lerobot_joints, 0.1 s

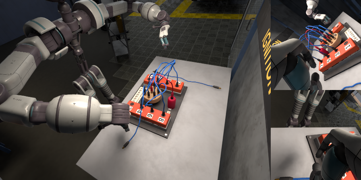R joints 103 58 -116 97 123 -68 -109, 573 -309 119, 16 -1 -99, -67 74 -12, 6, tips 24 39 133, 26 78 135, 9 54 92. L joints 33 84 -33 113 126 -41 -79, 567 367 242, 40 -20 -90, -19 94 -29, 6, tips 24 -39 133, 26 -77 135, 9 -54 93. Torso joints 561. Base. Camera 898 -598 807, -43 57 -70, 87 48 -14
{"right_j1.pos": 103.2, "right_j2.pos": 58.4, "right_j3.pos": -116.1, "right_j4.pos": 97.3, "right_j5.pos": 123.0, "right_j6.pos": -68.1, "right_j7.pos": -109.0, "right_grip.pos": 5, "right_thumb_x.pos": 23.9, "right_thumb_y.pos": 39.0, "right_thumb_z.pos": 133.2, "right_index_x.pos": 26.2, "right_index_y.pos": 77.5, "right_index_z.pos": 135.3, "right_middle_x.pos": 8.9, "right_middle_y.pos": 54.0, "right_middle_z.pos": 92.3, "left_j1.pos": 32.9, "left_j2.pos": 84.0, "left_j3.pos": -32.9, "left_j4.pos": 112.7, "left_j5.pos": 125.9, "left_j6.pos": -41.1, "left_j7.pos": -79.5, "left_grip.pos": 5, "left_thumb_x.pos": 24.1, "left_thumb_y.pos": -39.1, "left_thumb_z.pos": 132.7, "left_index_x.pos": 26.2, "left_index_y.pos": -77.4, "left_index_z.pos": 135.3, "left_middle_x.pos": 8.9, "left_middle_y.pos": -54.2, "left_middle_z.pos": 92.5, "t1.pos": 561.5, "forward.pos": 0.0, "left.pos": 0.0, "turn_left.pos": 0.0}

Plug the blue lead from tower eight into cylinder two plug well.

{"right_j1.pos": 101.0, "right_j2.pos": 56.7, "right_j3.pos": -115.8, "right_j4.pos": 92.1, "right_j5.pos": 125.1, "right_j6.pos": -73.6, "right_j7.pos": -121.2, "right_grip.pos": 6, "right_thumb_x.pos": 24.0, "right_thumb_y.pos": 39.1, "right_thumb_z.pos": 133.1, "right_index_x.pos": 26.1, "right_index_y.pos": 77.6, "right_index_z.pos": 135.4, "right_middle_x.pos": 8.9, "right_middle_y.pos": 54.1, "right_middle_z.pos": 92.5, "left_j1.pos": 32.8, "left_j2.pos": 83.8, "left_j3.pos": -33.0, "left_j4.pos": 112.5, "left_j5.pos": 125.8, "left_j6.pos": -41.2, "left_j7.pos": -79.6, "left_grip.pos": 5, "left_thumb_x.pos": 24.3, "left_thumb_y.pos": -39.2, "left_thumb_z.pos": 132.7, "left_index_x.pos": 26.2, "left_index_y.pos": -77.3, "left_index_z.pos": 135.3, "left_middle_x.pos": 8.9, "left_middle_y.pos": -54.2, "left_middle_z.pos": 92.7, "t1.pos": 562.6, "forward.pos": 0.0, "left.pos": 0.0, "turn_left.pos": 0.0}
